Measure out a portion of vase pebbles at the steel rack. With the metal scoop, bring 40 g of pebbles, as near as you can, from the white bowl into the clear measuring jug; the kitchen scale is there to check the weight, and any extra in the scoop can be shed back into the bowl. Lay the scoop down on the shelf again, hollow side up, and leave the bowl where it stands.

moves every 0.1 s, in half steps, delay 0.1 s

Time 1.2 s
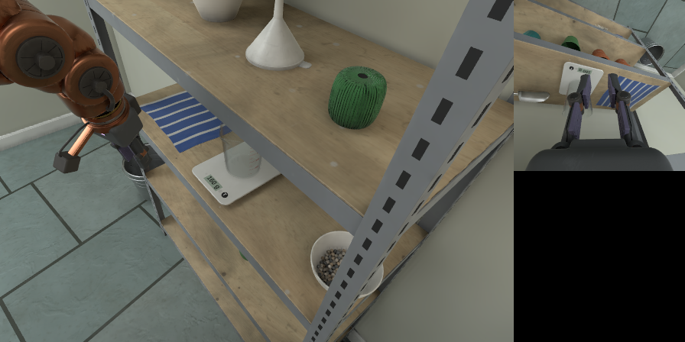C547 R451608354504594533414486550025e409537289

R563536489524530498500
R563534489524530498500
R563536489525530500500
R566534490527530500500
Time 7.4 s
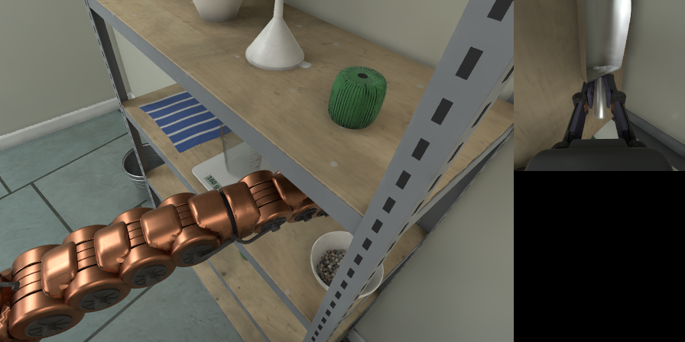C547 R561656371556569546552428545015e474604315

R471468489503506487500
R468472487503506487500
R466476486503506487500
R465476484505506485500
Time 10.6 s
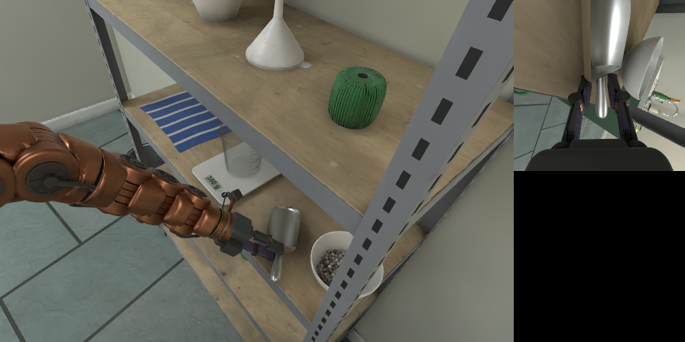C547 R513660336580559493559419497024e428576322

hold
hold
R496496501
R492494502500500500509
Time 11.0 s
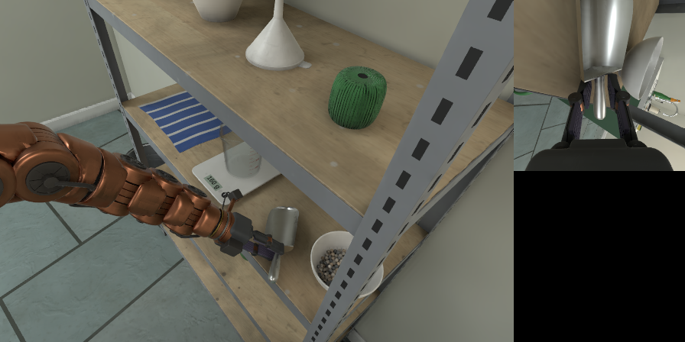C547 R513659337580559494559419497024e428576322

R484488502502500500500
R482484500507498502500
R483482498515496505500e479478480
R490486494522494507500e483478473
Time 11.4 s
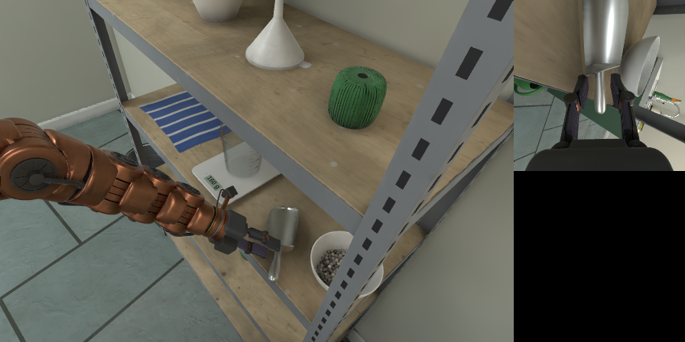C547 R510657337580560498560420493033e424573320

R494490493525490510500e493478463
R500492492526486512500e520474436
R502494491526482514500e545474403
R502496493527480518500e557480379
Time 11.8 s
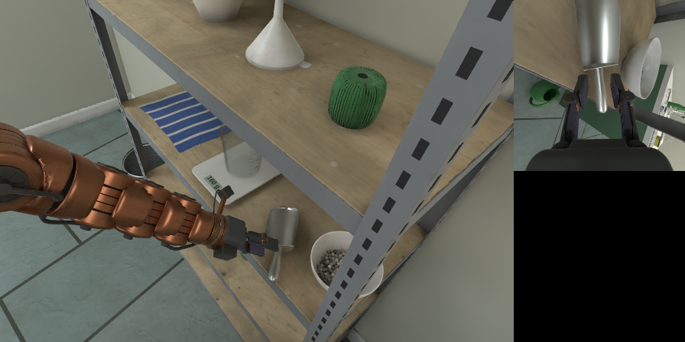C547 R509655335573566519568428485033e427568307

R503498495527480518500
R505496495527480518500
R507496494529480520500
R507498494529482520500
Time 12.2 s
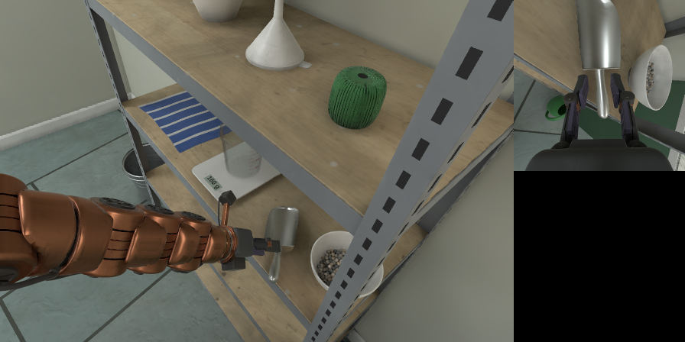C547 R510654335560569541579442482033e438568284

R508498492529484520500
R510496491529484520500
R511498493530486522500
R509502494530488522500
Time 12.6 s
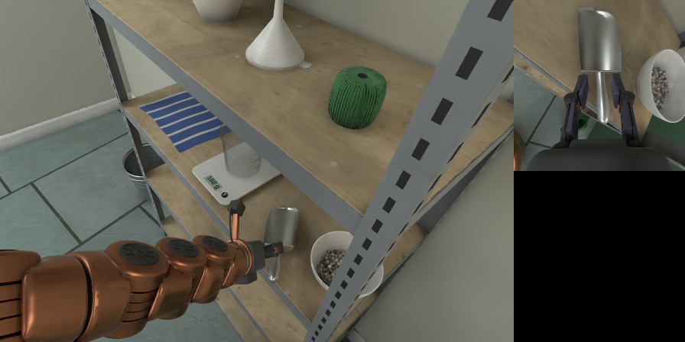C547 R511654334547567558588456480033e446572269

R509500494532490521500
R511500493532490523500
R509502496530492524500
R511502495530494522500
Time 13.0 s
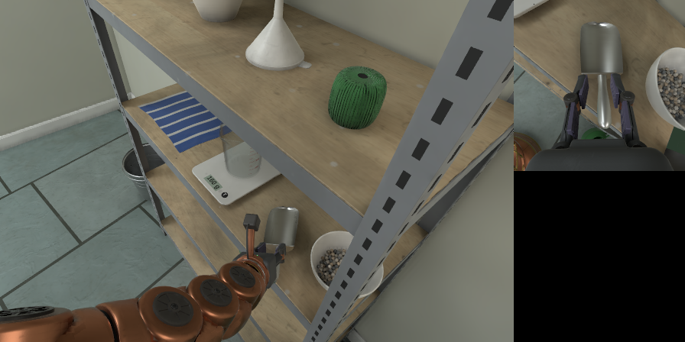C547 R513654333531558575595478478033e453579260

R509500496530496524500
R509506496530496524500
R509504496528498522500
R507502496527498520500
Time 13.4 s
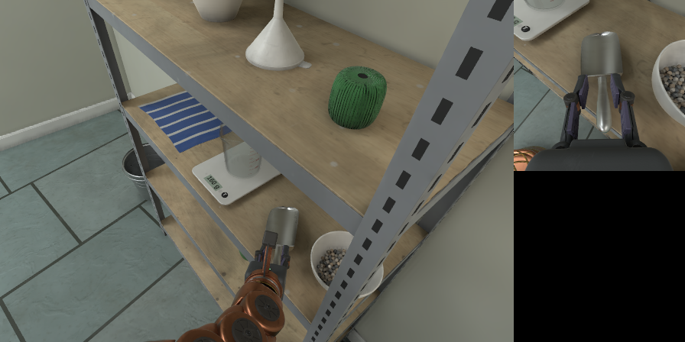C547 R514654332521547586597496478033e460588255

R503502497520498516500
R505504497513500509500
R502498500507500504500
hold
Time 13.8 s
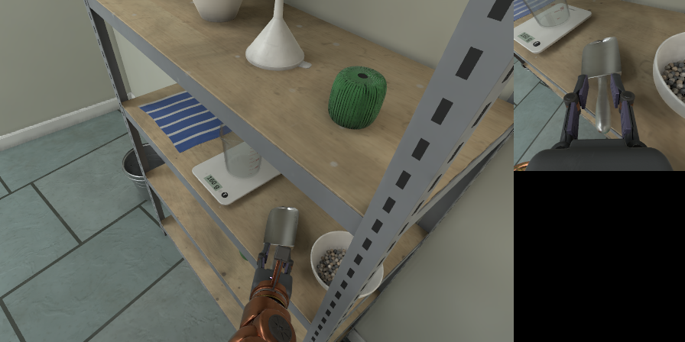C547 R515655332517540590598506479033e462593253

hold
hold
R502506501
R505512503
R505520505
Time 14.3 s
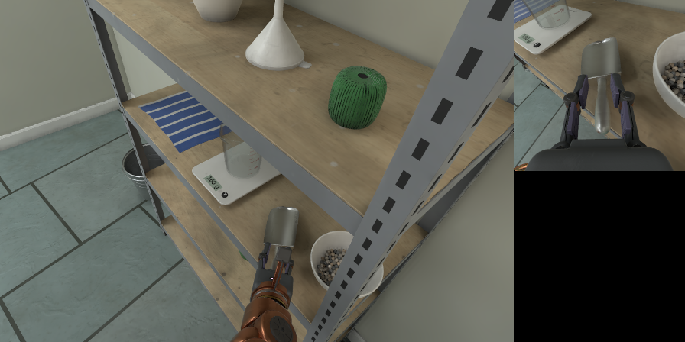C547 R516656332517539590598506479033e463594253

R503526505500502502500
R502526508
R500522508500500500500
R499514506
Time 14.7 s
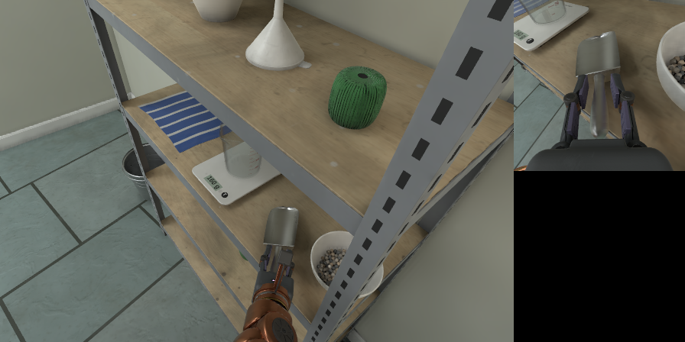C547 R516661334517539590597507479033e464598255

R500508502
R500504502
hold
R500500500500500500467
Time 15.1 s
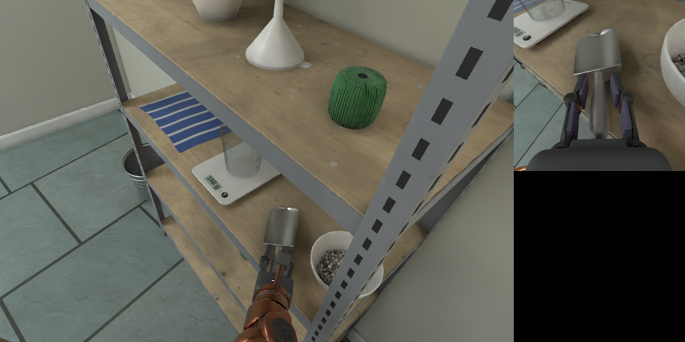C547 R516662334517539590597507479033e465599255

hold
hold
hold
hold
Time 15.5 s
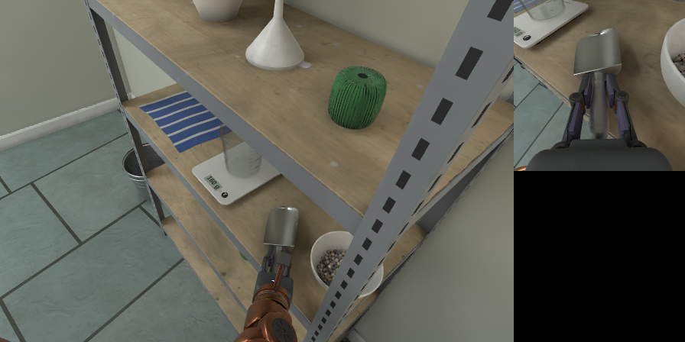C547 R516662334517539590597507479019e465599255

hold
hold
hold
hold
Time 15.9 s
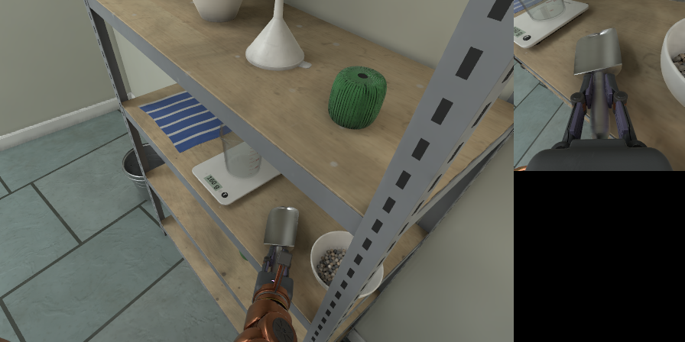C547 R516662334517539590597507479018e465599255

hold
R498494500
R498486500
R498476500500502502500
R498470499501504504500
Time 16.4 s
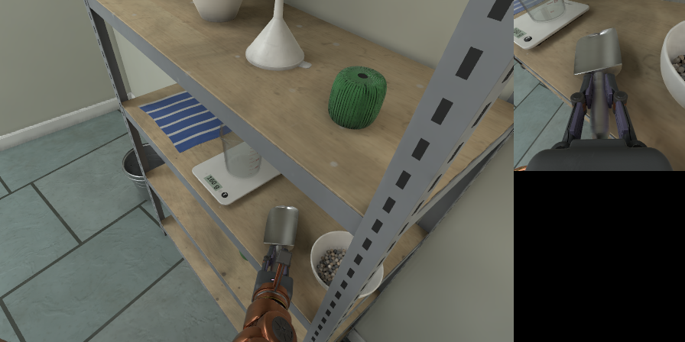C547 R516659334517539590597507478018e464596255

R493466498502510508500
R489468496503514512500
R485472497504520518500
R485480495503526522500
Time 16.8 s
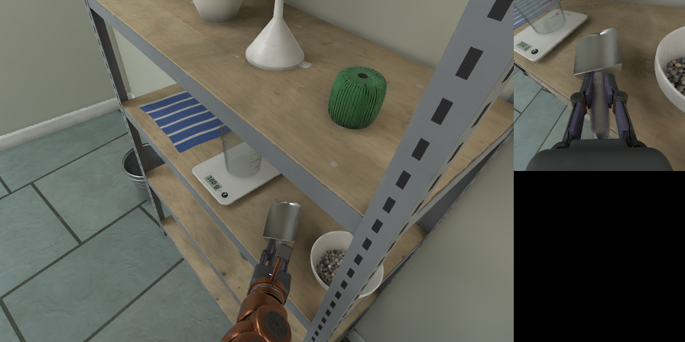C547 R514653334523539589594514470018e459591252

R481482498504526524500
R485480497504526524500
R484482502504528524500
R486480503504528524500
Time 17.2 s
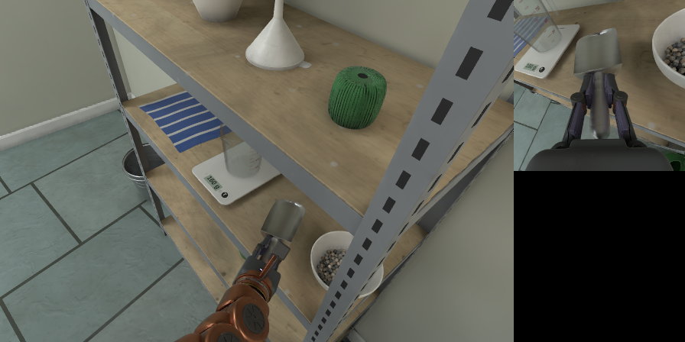C547 R511649333535542584581532450018e452586250

R487476505504528524500
R489478505502528524500
R493476504504526524500
R495474505506526523500
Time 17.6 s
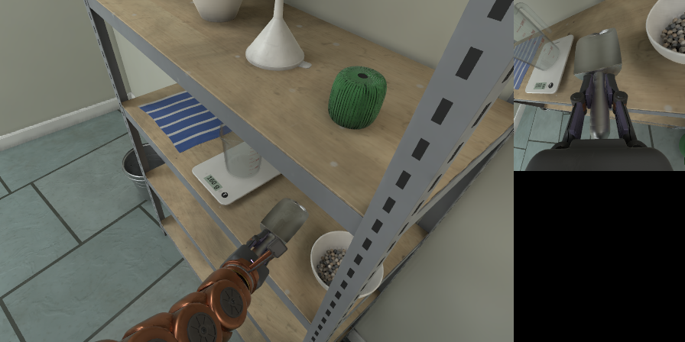C547 R509645334543547577564545438018e446579252

R501472504512524524500
R507472502514524523500
R513470501518522522500
R515466501522522522500
